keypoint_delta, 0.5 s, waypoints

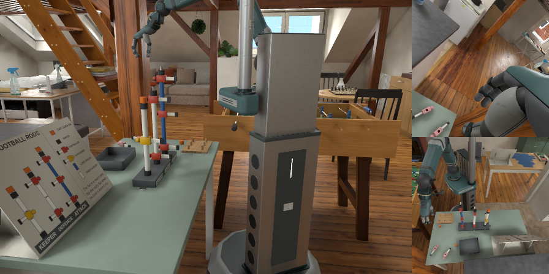R -306 34 1523, 0 100 0, -95 0 32, 40, tips 15 19 124, 21 74 125, 4 74 125. Base. Camera 504, 0 28 96, 100 0 0

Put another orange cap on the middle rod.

R470682457505500504494499497t500500500i500500500m500500500 B500500500
